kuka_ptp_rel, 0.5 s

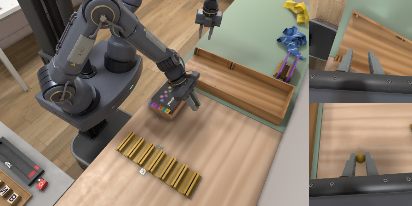R joints -54 52 -14 104 -77 31 -70, 493 72 121, 64 -2 -77, -2 -100 0, 20. L joints 19 9 -8 104 -19 60 -90, 368 417 193, 0 0 -100, 95 31 0, 33. Torso joints 495. Base. Camera 626 -473 849, -31 51 -80, 85 52 0

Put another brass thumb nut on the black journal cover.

R: PTP_REL {A1 -8.59, A2 3.26, A3 5.05, A4 0.20, A5 -0.66, A6 1.63, A7 3.64}
R: GRIP(0.0)
L: PTP_REL {A1 -0.05, A2 0.03, A3 0.02, A4 -0.01, A5 -0.04, A6 0.01, A7 0.10}
